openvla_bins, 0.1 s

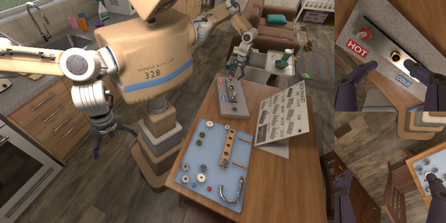R -177 116 564, 2 65 76, 82 -44 36, 126, tips 0 -74 146, 0 74 147. L 508 -262 1208, 2 65 76, 57 61 -54, 46, tips 0 32 146, 0 -31 147. Base. Camera 1663, -2 -65 -76

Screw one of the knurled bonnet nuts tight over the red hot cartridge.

128 128 128 128 128 128 255 128 128 128 128 128 128 123 145 114 128 128 127 95 128 128 128 128 128 128 128 128 128
